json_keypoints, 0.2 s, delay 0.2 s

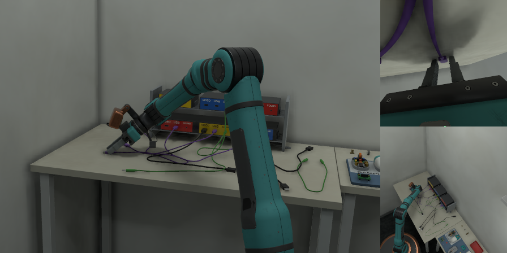R 563 639 15, -29 71 -64, -93 -38 0, 25. Camera -1082 0 565, 95 20 -25, 21 -98 4
{"arm": {"points": [597.0, 553.7, 92.3, 583.2, 647.6, 15.5, 542.0, 630.8, 15.3]}}

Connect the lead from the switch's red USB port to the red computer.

{"arm": {"points": [597.0, 553.5, 98.3, 572.1, 642.7, 21.4, 553.5, 635.3, 21.4]}}
